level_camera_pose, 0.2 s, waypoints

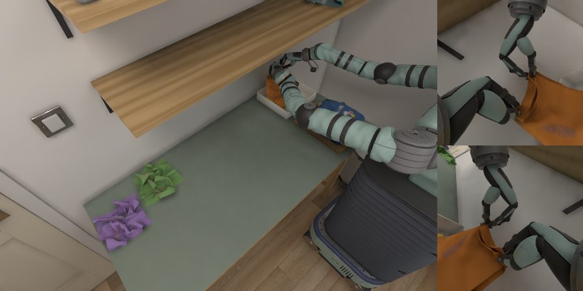R 276 783 1131, -49 82 28, -85 -52 5, 0, tips 14 25 105, 18 37 104, 3 38 105. L 221 790 1081, -20 82 54, 1 55 -83, 0, tips 13 -29 104, 18 -39 104, 3 -42 104. Base. Camera 1720, -5 78 62, 100 7 0
R569696533451582528415448505000t500500500i500500500m500500500 L555697520480582554501555417000t500500500i500500500m500500500 B500500500

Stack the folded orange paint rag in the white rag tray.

R567698534452583527414449506000t500511497i498494497m501497498 L553700522482583552501553415000t501492497i498506497m500501499
